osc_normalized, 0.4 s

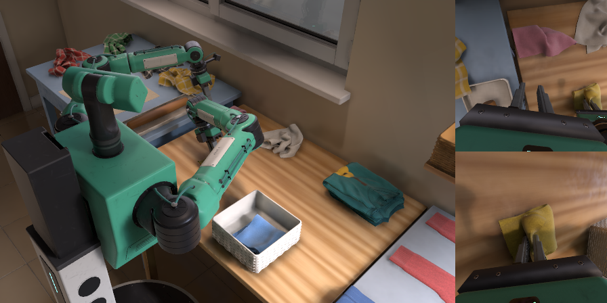R 547 139 32, 0 -47 -88, 0 -88 47, 10. L 698 359 139, 17 -18 -97, -37 -92 11, 26. Base. Camera -336 -861 1114, 54 57 -62, 73 -69 0

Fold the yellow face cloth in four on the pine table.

[0.003, 0.166, 0.014, 0.031, 0.010, -0.002, 0.45, 0.000, 0.000, 0.000, 0.000, 0.000, 0.000, 0.54, 0.000, 0.000, 0.000]
